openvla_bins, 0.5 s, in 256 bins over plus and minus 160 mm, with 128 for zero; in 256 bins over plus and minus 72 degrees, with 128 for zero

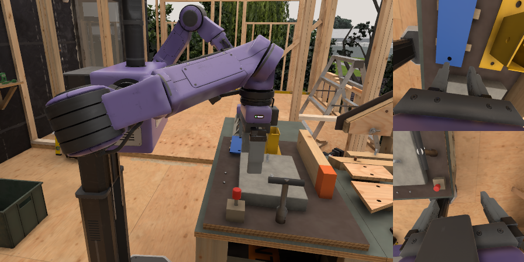R 121 57 588, -1 94 34, -4 34 -94, 94. L 212 13 1115, -1 94 34, 98 7 -16, 40. Base. Camera 504, 1 -94 -34

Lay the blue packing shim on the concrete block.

128 128 128 128 128 128 255 120 141 182 128 128 128 255 128 128 128
